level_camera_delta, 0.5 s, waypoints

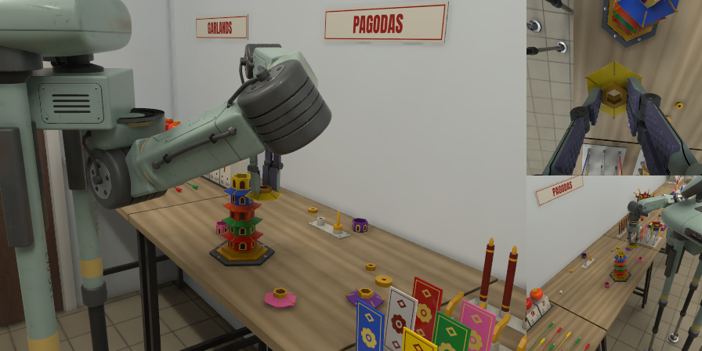R 3 289 983, 1 100 -1, 75 0 66, 31. Base. Camera 507, 0 27 96, 100 -1 0

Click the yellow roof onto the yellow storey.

R456472603501514501470 B500500500
